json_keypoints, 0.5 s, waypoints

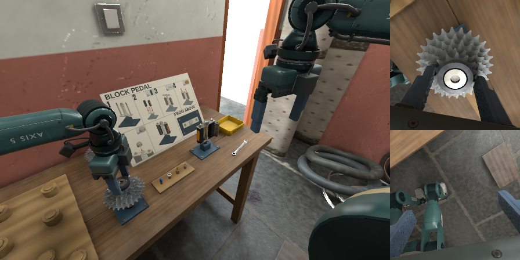R 335 -345 304, 0 0 -100, 0 -100 0, 110. L 477 23 120, 1 0 -100, 91 -42 1, 53. Base. Camera 110 -37 504, 75 -34 -56, -41 -91 0
{"right": {"points": [335.0, -344.6, 423.9, 335.1, -279.6, 303.9, 335.0, -409.6, 303.9]}, "left": {"points": [476.5, 23.0, 240.0, 510.3, 8.1, 120.2, 444.4, 38.6, 119.8]}, "base": [0.0, 0.0, 0.000]}

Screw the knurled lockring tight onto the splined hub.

{"right": {"points": [335.0, -344.4, 424.0, 335.0, -279.4, 304.0, 334.9, -409.4, 304.0]}, "left": {"points": [476.3, 23.0, 239.9, 492.6, 18.1, 120.0, 461.7, 28.8, 119.8]}, "base": [-0.1, 0.1, 0.000]}
